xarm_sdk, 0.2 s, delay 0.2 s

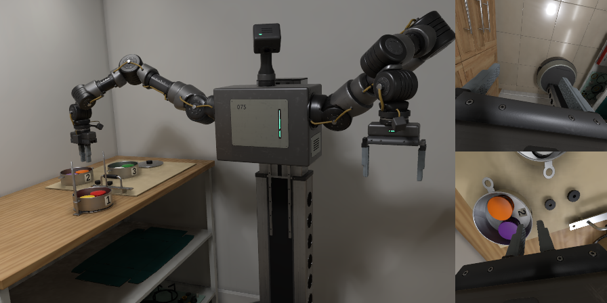R 155 -810 968, 0 0 -100, 6 100 0, 22. L 452 475 1082, 0 0 -100, 0 -100 0, 110. Base. Camera 1528 587 1368, -87 -45 -21, -45 89 -4
right.set_servo_cartesian([154.9, -809.6, 968.1, -179.8, -0.1, 176.8])
right.set_gripper_position(173)
left.set_servo_cartesian([451.8, 475.1, 1082.2, 180.0, 0.0, 0.0])
left.set_gripper_position(850)
base.move(0.0, 0.0, 0.0)

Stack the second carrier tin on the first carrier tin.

right.set_servo_cartesian([154.5, -809.5, 955.2, -179.6, -0.1, 176.8])
left.set_servo_cartesian([451.5, 475.3, 1082.3, 180.0, 0.0, 0.0])
